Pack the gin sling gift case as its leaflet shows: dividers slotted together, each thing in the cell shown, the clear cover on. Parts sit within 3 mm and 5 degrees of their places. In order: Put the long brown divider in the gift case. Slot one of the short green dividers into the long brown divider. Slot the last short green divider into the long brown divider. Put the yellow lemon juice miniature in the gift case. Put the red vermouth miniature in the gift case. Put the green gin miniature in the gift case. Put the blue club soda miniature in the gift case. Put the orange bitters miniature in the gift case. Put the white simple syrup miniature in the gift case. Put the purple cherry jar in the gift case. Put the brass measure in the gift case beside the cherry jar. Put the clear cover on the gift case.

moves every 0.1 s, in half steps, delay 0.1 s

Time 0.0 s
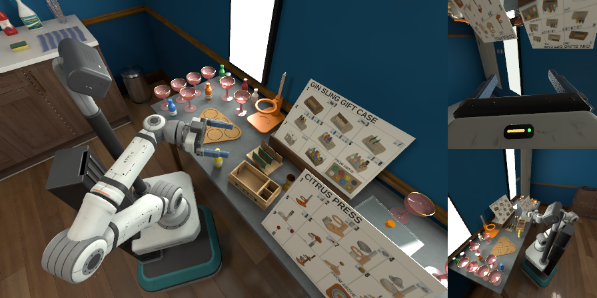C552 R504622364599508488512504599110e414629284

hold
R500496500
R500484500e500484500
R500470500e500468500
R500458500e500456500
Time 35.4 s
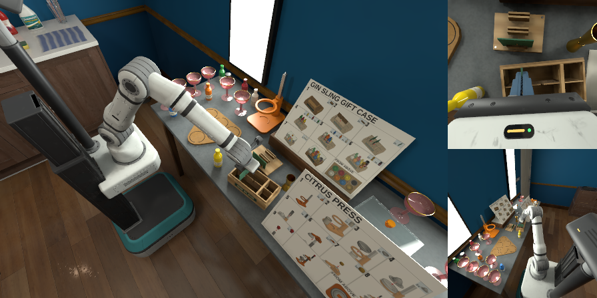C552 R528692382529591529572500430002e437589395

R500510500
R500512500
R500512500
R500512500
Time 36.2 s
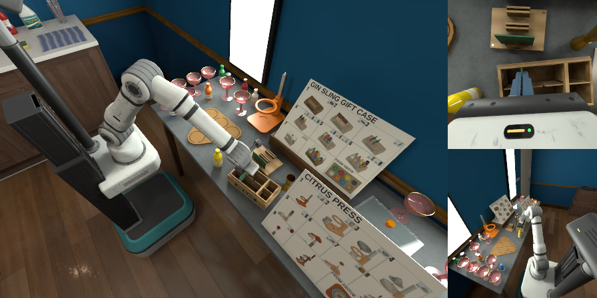C552 R528696382529591529572500430002e439590394

R500510500
R500510500
R500512500
R500512500
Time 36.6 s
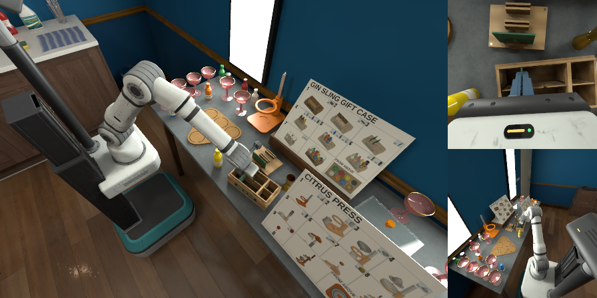C552 R528699382529591529572500430002e440591394

R500510500
R500508500
R500506500
hold
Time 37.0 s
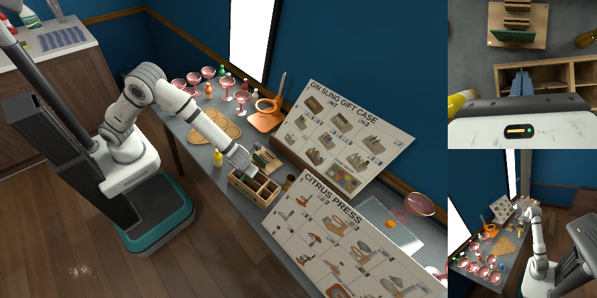C552 R528701382529591529572500430002e441592393

hold
R500502500500500500514
R500500500500500500510
R500500500
hold
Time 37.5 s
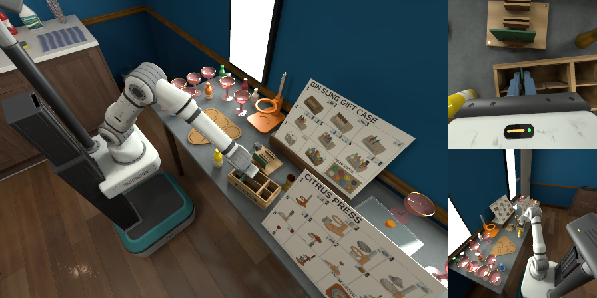C552 R528701382528591529572500430013e442592393

R500486500
R500462500
R500438500500508500500
R502422498500520500500
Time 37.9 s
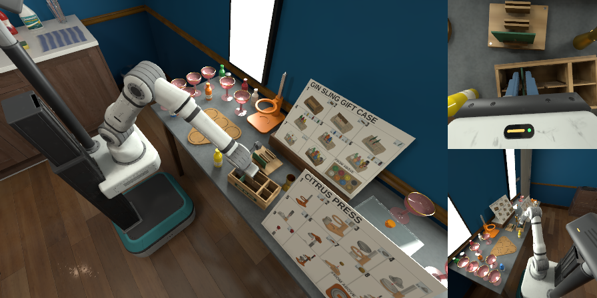C552 R528698382528591529572500430012e440591394

R504432500500530500500
R510458505500536500500
R514484509500538500512
R517496511500540500500
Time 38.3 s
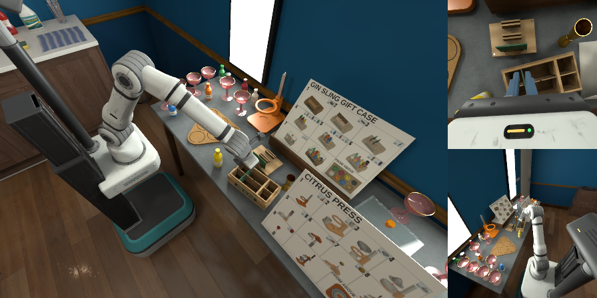C552 R529685383534591523557500418012e433585398

R515500511500540500500
R515500511500540500500
R516498509500540500500
R516498509500540500500
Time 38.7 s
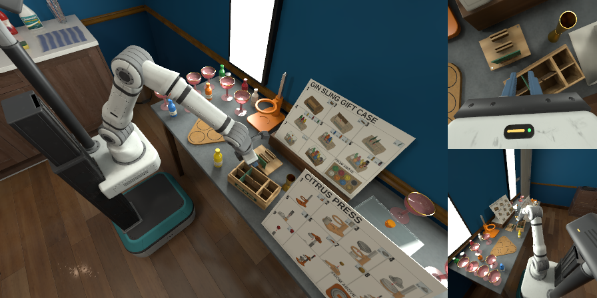C552 R533684385539591512531500405024e433584402

R516500509500540500500
R515500511500540500500
R515500511500540500500
R515500511500540500500
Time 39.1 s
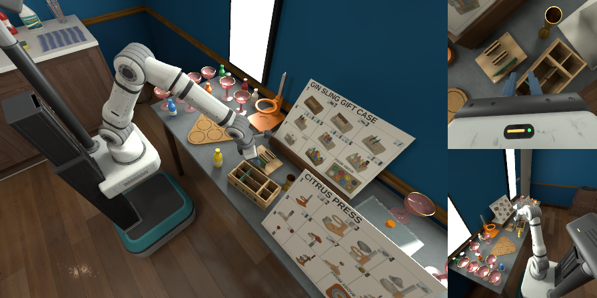C552 R536684387541591501502500400024e433584405

R514500509500540500500
R514500509500540500500
R513500511500540500500
R513500511500540500500
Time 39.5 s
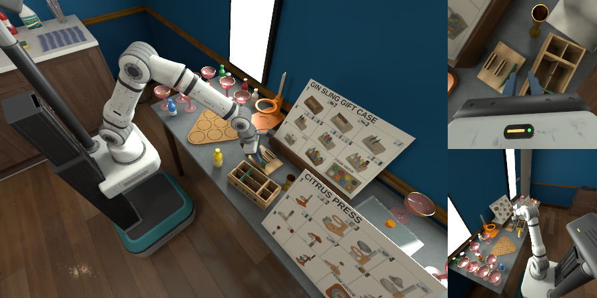C552 R539684389539591489473500404024e436585409

R513500511500540500500
R511500511500540500500
R511500511500540500500
R511500511500540500500
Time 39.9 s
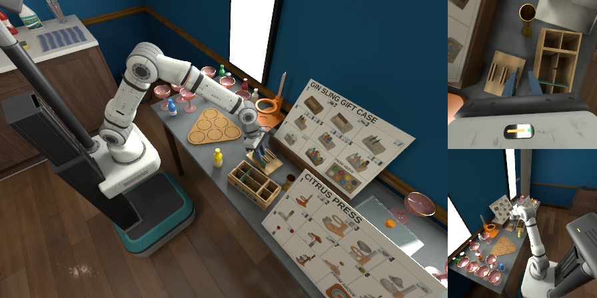C552 R542684391534591478447500415024e439587412

R511500511500540500500
R511502511500538500500
R510512509500530500500
R506528504500518500500
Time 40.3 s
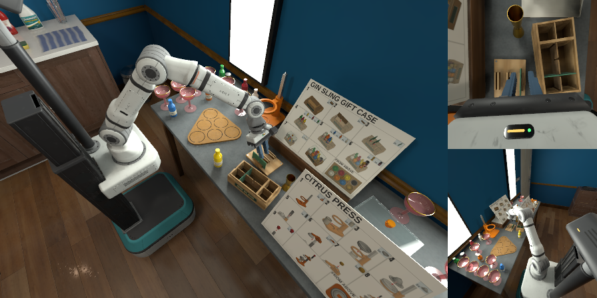C552 R545684394527591469425500434024e444590415

R502530502500508500500
R500516502
hold
hold
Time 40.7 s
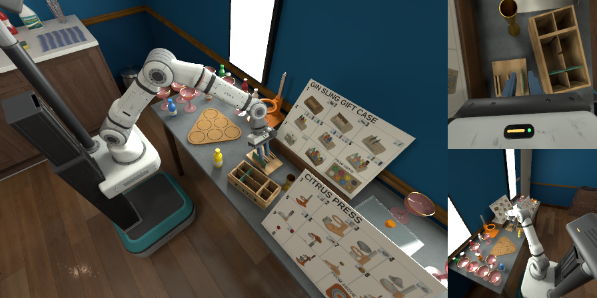C552 R545689394524591467419500441024e448593416

hold
R500516500
R500530500
R500540500
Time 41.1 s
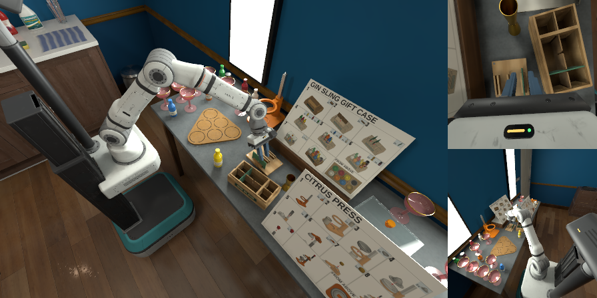C552 R545691395524591467420500440024e448593416

R500540500
R500534500
R500526500
R500516500
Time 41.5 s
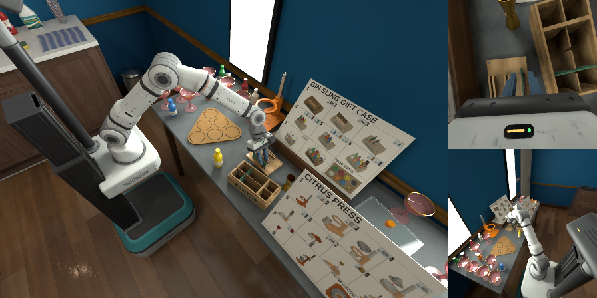C552 R545699395524591467420500440024e451596416

hold
hold
R500498500500500500476
hold
hold
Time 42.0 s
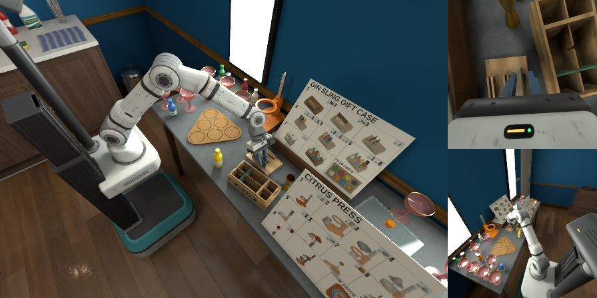C552 R546700395524591467420500441024e452597416

hold
hold
hold
hold
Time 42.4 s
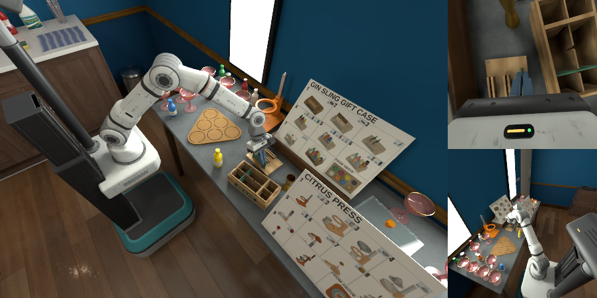C552 R546700395524591467420500441002e452597416

hold
R498476500500498500500
R498452498500492500500
R498438494500480498500
R499440490500470498500
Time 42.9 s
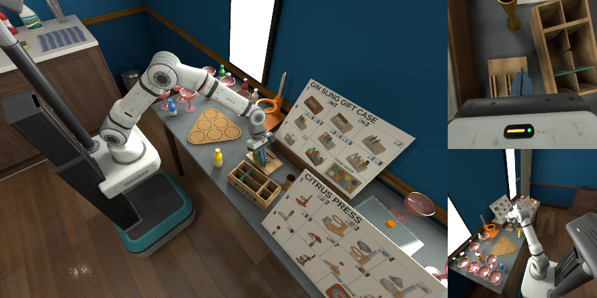C552 R545695395525591468421500439002e450595416

R499444488500464500500
R497450488500462500500
R497460488500462498500
R495470488500462498500
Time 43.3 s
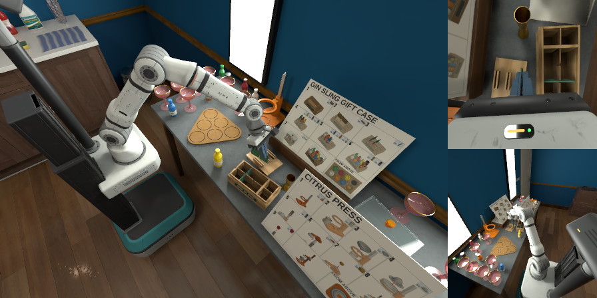C552 R545684392533591475439500421002e442589413

R495482484500460498500
R497490484500460498500
R495496484500462498500
R493498484500462498500
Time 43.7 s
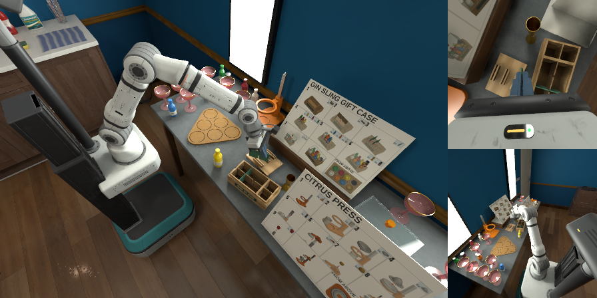C552 R544679389540591485463501407002e437585410

R493498484500460498500
R493500484500460500500
R493500484500460500500
R493500484500462498500
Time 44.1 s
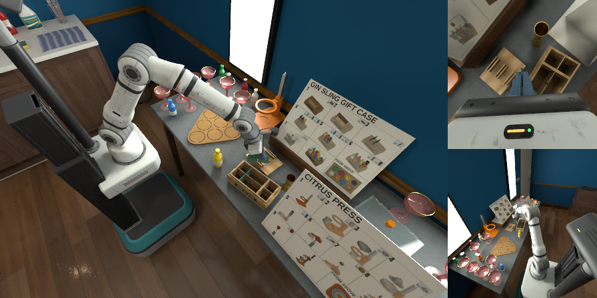C552 R543679386543590497491501400002e435585406

R491500483500462498500
R491500483500460498500
R493500484500460498500
R493498484500462498500
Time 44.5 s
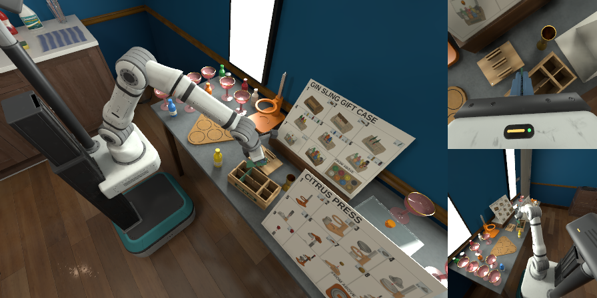C552 R541679382543590509519501402002e435585401

R491498483500462498500
R489500481498460498500
R491500481498460498500
R491500483500462500500
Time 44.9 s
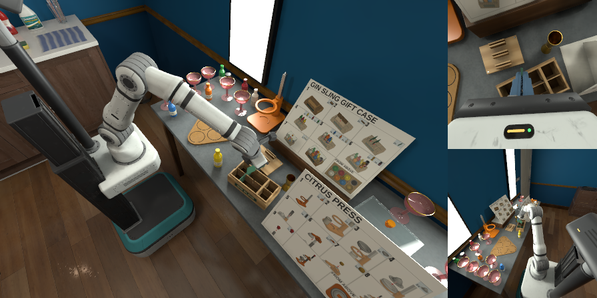C552 R539679378540589521546500411002e436587397

R491504485500464500500
R491510485500466498500
R493522490500478498500
R496532494500490500500
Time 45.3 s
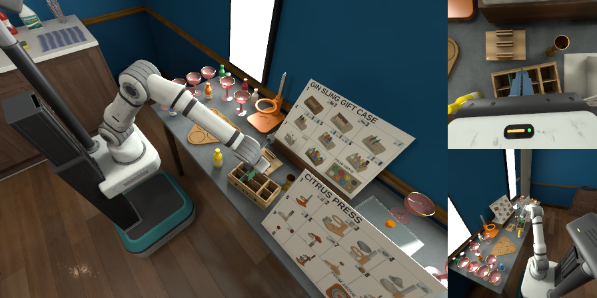C552 R537680375534589531568500426002e439590392

R500524498500496500500
hold
hold
hold
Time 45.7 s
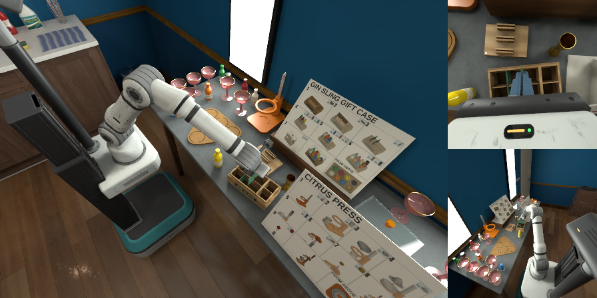C552 R537685374532589533572499430002e440592390

hold
hold
R500500502
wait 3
R500502500
R500508500500498500500
R500512500
R500512500500498500500
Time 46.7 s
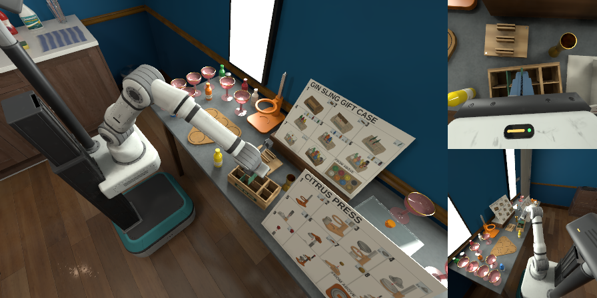C552 R537685375532589533572499430002e441592390

R498508500
R498506498
R498504498498500502500
R500506500494500506500
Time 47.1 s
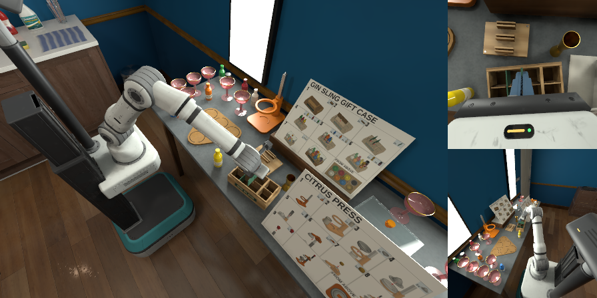C552 R536687375532589533572499431002e441593390

R502510502494500508500
R502512502
R502512502498500502500
R500510502
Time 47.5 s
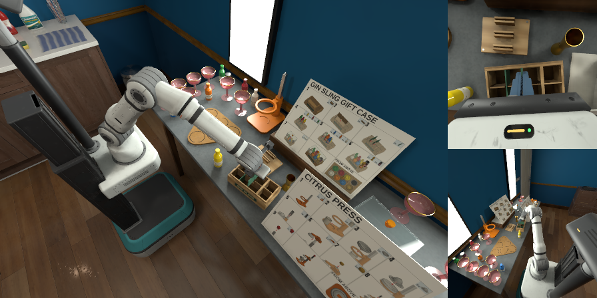C552 R537689375528591530572500431002e443594391

R500510500
R500512500
R500512500
R500510500
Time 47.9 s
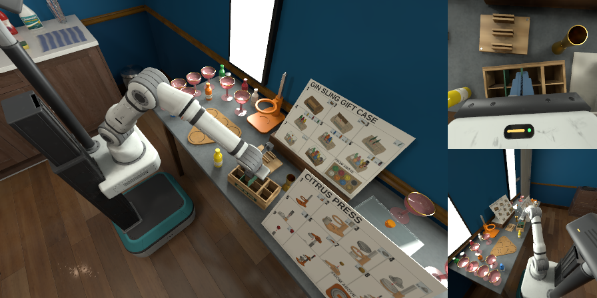C552 R537692375528591529572500431002e444595390

R500510500
R500510500
R500512500
R500512500
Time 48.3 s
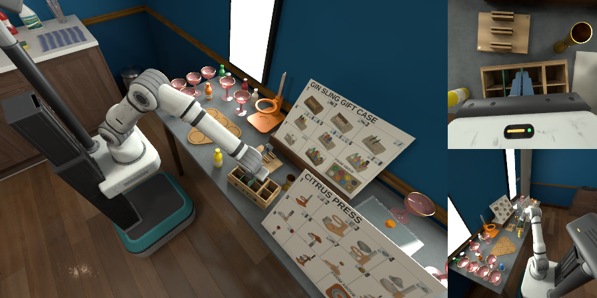C552 R537694375528591529572500431002e444596390

R500512500
R500510500
R500512500
R500512500
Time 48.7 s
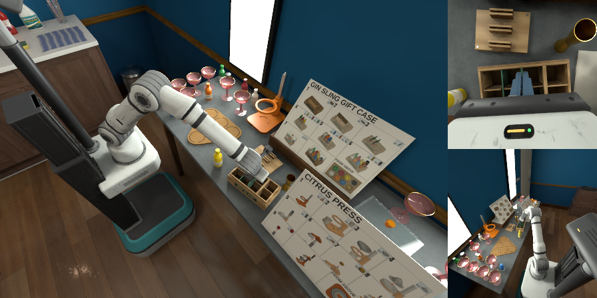C552 R537696375528591529572500431002e445596390

R500512500
R500510500
R500510500
R500510500
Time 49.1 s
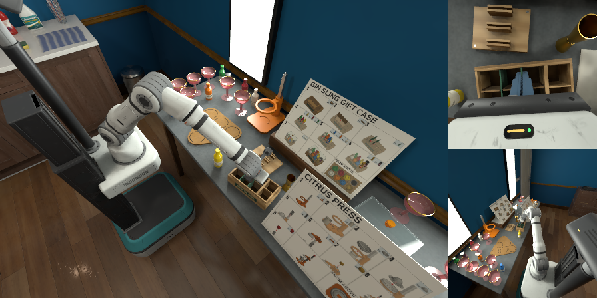C552 R537699375528591529572500431002e446597389

R500510500
R500508500
R500506500
hold
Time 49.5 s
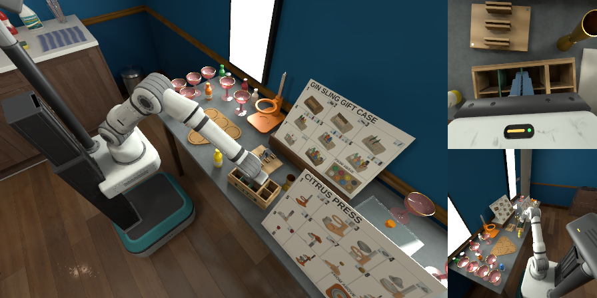C552 R537701375528591529572500431002e447598389

hold
R500500500500500500500
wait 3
R500500500500500500514
R500500500500500500510
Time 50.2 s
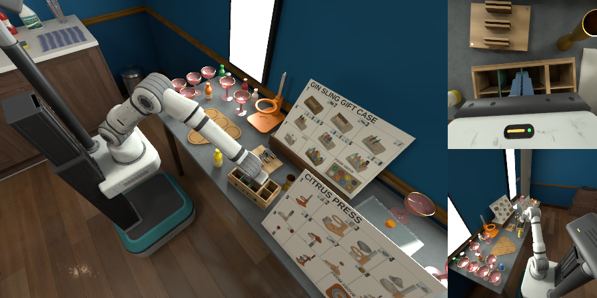C552 R537701375528592529572500431002e447598389

hold
hold
R500498500
R500482500
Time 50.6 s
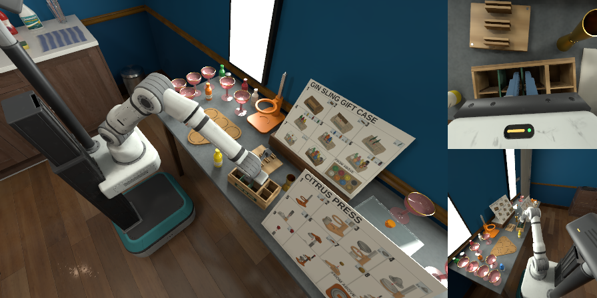C552 R537701375528592529572500431012e447598389

R500460500502500498500
R500430500502502498500
R498410500502504498500
R492400506500510498500
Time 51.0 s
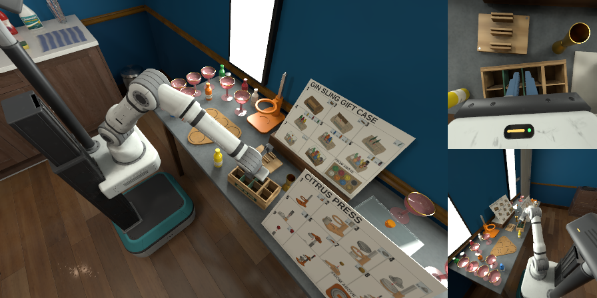C552 R537691375529591529572500430012e444595390

R479404511502514496526
R453432523504520494500
R426464534504528492500
R412486543504532492500
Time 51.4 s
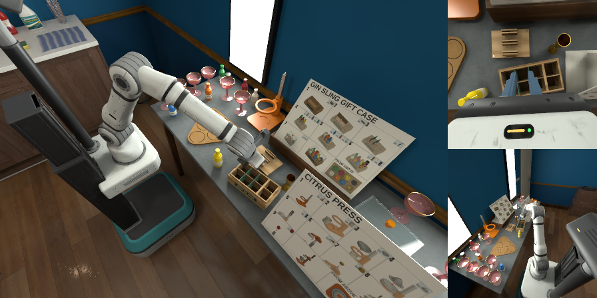C552 R530674378536589527562499422028e433585395

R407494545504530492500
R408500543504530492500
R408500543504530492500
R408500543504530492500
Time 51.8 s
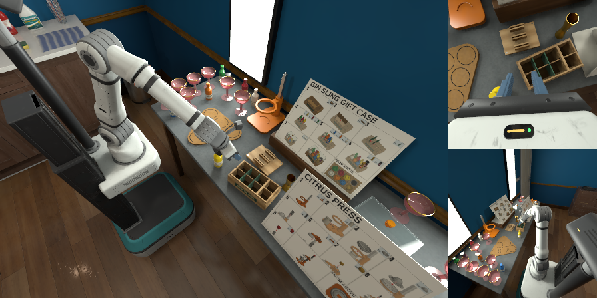C552 R511673387547586520543498410038e412574405

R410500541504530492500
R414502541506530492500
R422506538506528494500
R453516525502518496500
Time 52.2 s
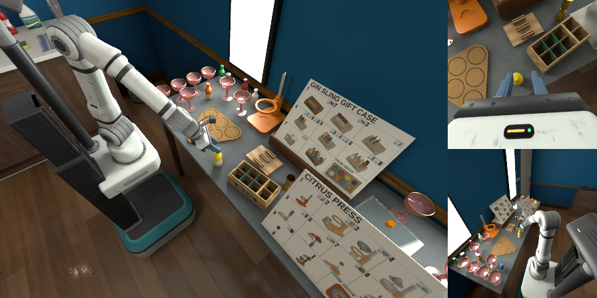C552 R492673396556582512521499402038e391568414

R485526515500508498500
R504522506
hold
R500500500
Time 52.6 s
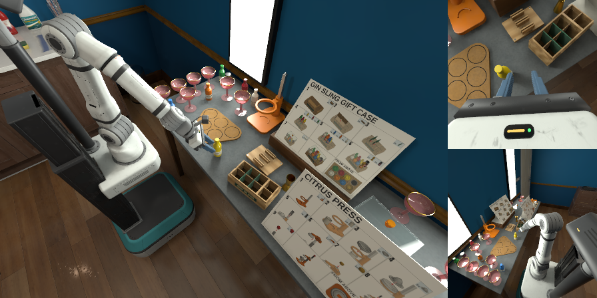C552 R488677399558581509515500401038e387568416

hold
hold
R499498520502498500500
R500498540502494500500
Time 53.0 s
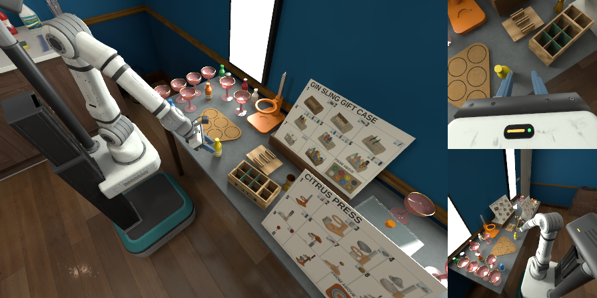C552 R488677400558581509516500401038e387568416

R501496562500490500500
R502500570500488500500
R509514555500490500500
R518532529
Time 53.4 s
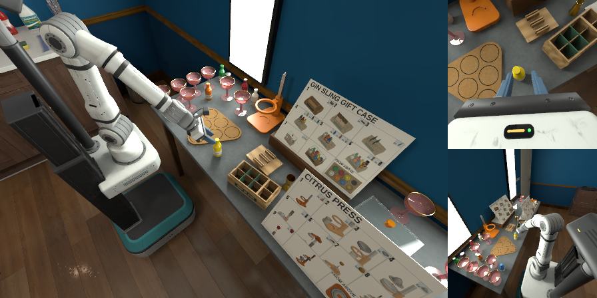C552 R489677412557581513522500403038e385568417

R523538511
R522536507
R518530505
R516524503
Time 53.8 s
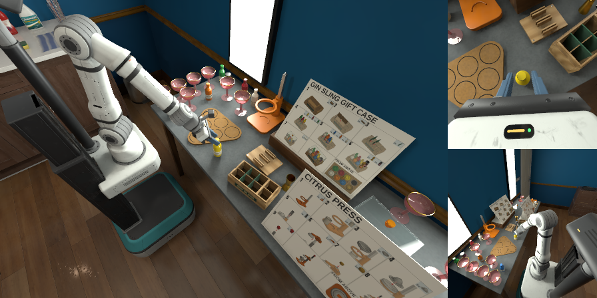C552 R493684415557581514524500403038e395569416

R508514500
R502504500
hold
R500498500500500500462
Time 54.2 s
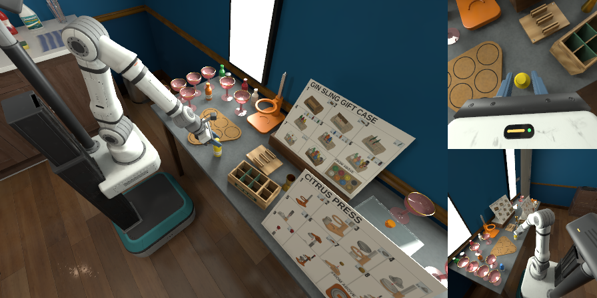C552 R495687415557581514524500403038e400570416

hold
hold
hold
hold
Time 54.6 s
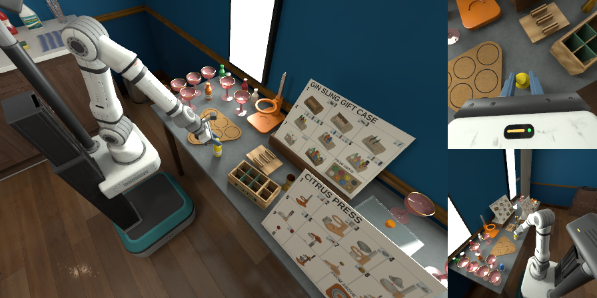C552 R495687415557581514524500403023e399570416

hold
hold
hold
R506480496
R513458489500504500500
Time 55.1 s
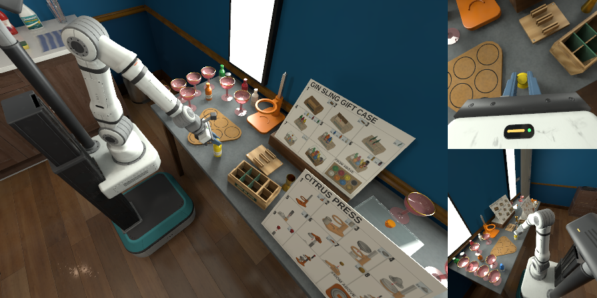C552 R495687415557581514524500403020e399570416

R530438470500508500500
R547430454500512500500
R559430443500516500500
R563436439500518500500
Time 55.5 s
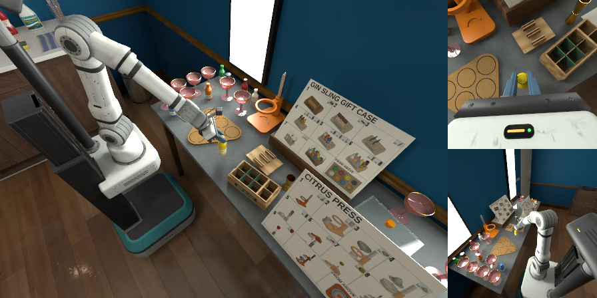C552 R502674408558581510517500402020e395569416

R570452434500520500500
R576468428498520498500
R580484424498520498500
R580492424500520500500
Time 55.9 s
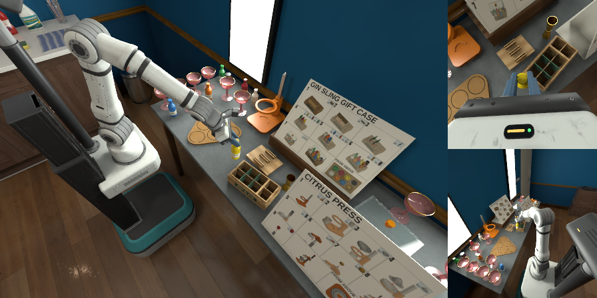C552 R517665394559581502504500400020e402570413

R580498424500522500500
R578500424500522498500
R574506428500520498500
R566512435498516498500
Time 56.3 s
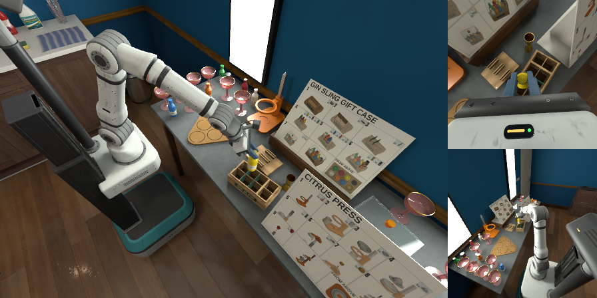C552 R534664378558581493488500401020e417575407

R542524458498512500500
R519528483
R506520496
hold
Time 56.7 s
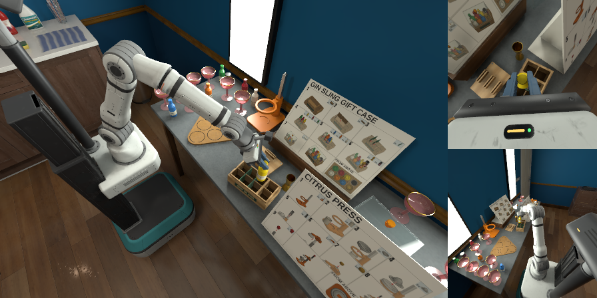C552 R542669370558581489481499402020e427581403

hold
R498498502
hold
hold
R502500500
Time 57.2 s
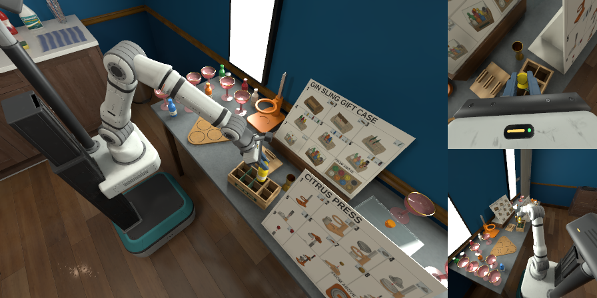C552 R542670370558581489482499402020e428581403

R504498498500500498500
R504500496
R502504498
R500508500
